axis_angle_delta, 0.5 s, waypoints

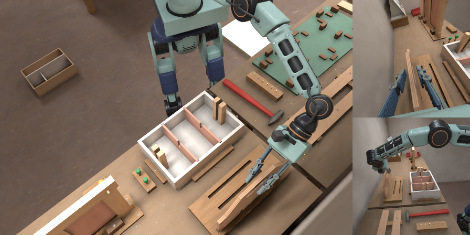R 780 -3 191, 31 -68 -67, -91 -41 0, 35. Base. Camera 1050 -235 1092, -53 6 -84, 27 96 -10

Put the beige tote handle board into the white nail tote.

position: 0.0 0.0 -0.2; rotation: 0.08 -1.00 0.00 0.4; gripper: 0.0
base: 0.0 0.0 0.0
